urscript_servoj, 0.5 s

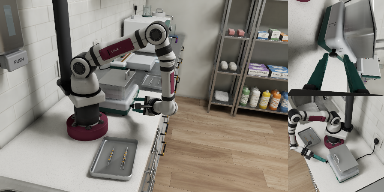R joints 43 56 116 18 86 -90, 234 -2 63, -3 92 -39, 32 38 87, 38. Camera -272 -819 587, 50 74 -44, 84 -54 5
servoj([0.7497, 0.9820, 2.0325, 0.3158, 1.4973, -1.5711])
rq_move(133)

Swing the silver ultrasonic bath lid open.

servoj([0.4927, 0.5767, 2.0510, 0.1837, 1.5824, -1.6637])
rq_move(165)
